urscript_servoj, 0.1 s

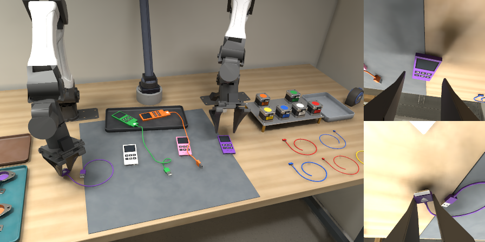R joints -5 3 124 37 79 -33, 357 -318 21, 29 17 -94, -49 87 1, 25. L joints 29 -18 142 22 99 15, 307 183 39, 55 -12 -82, 19 98 -1, 56. Camera 1041 -236 642, -77 28 -57, 30 95 6
servoj([-0.0915, 0.0498, 2.1641, 0.6490, 1.3785, -0.5714]) # right
rq_move(170) # right
servoj([0.5018, -0.3173, 2.4845, 0.3920, 1.7349, 0.2624]) # left
rq_move(65) # left

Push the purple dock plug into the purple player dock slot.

servoj([-0.0215, 0.0176, 2.1305, 0.6709, 1.4504, -0.3481]) # right
rq_move(204) # right
rq_move(66) # left
